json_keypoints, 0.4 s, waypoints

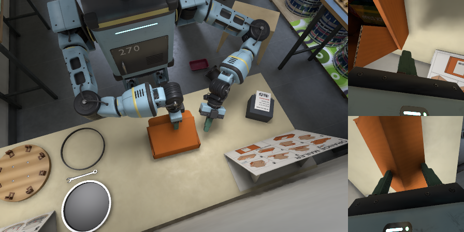R 409 51 1005, 7 -1 -100, -99 8 -7, 70. L 481 191 951, 55 -42 -72, 39 89 -22, 0. Base. Camera 761 -58 1873, -39 12 -91, 31 95 -1
{"right": {"points": [400.5, 52.8, 1124.9, 454.1, 48.0, 1008.6, 364.5, 55.0, 1001.9]}, "left": {"points": [414.8, 242.0, 1037.3, 485.2, 200.2, 949.0, 477.4, 182.3, 953.5]}, "base": [0.0, 0.0, 0.000]}

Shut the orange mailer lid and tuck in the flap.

{"right": {"points": [400.9, 52.3, 1123.9, 454.5, 47.2, 1007.6, 365.4, 54.3, 1000.8]}, "left": {"points": [501.0, 252.3, 1042.6, 527.7, 197.0, 939.0, 523.1, 180.1, 948.9]}, "base": [-0.1, 0.0, 0.000]}
